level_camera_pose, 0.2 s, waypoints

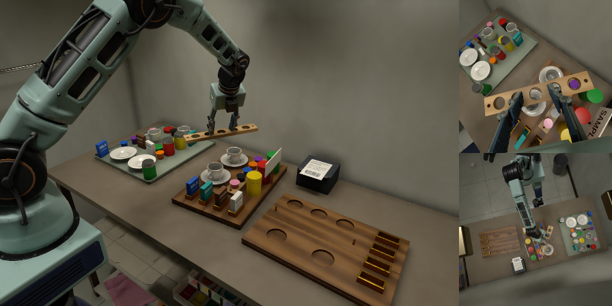R -31 436 961, -14 90 40, 94 0 34, 61. Base. Camera 1424, -1 49 87, 100 1 0
R492609490486590540594500534061 B500500500

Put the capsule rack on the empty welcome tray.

R501609481490591541598500522057
